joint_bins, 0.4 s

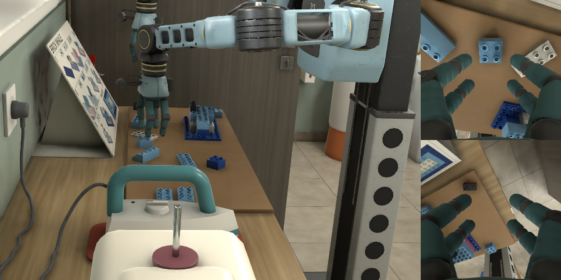R joints 104 46 -103 83 -81 88 -28, 544 -263 161, 0 0 -100, -45 -89 0, 44, tips 19 -30 131, 19 30 131, -19 30 131, -19 -30 131. L joints 91 29 -103 82 -88 78 -24, 530 124 59, 0 0 -100, 24 -97 0, 44, tips 19 30 131, 19 -30 131, -19 -30 131, -19 30 131. Torso joints 657. Base. Camera 583 1559 506, -13 -94 -31, -99 12 6

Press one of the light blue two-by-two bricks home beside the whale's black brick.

128 128 128 128 128 128 128 100 128 128 128 128 128 128 128 128 128 128 128 128 126 127 127 127 127 125 128 101 128 128 128 128 128 128 128 128 128 128 128 128 128 128 128 128
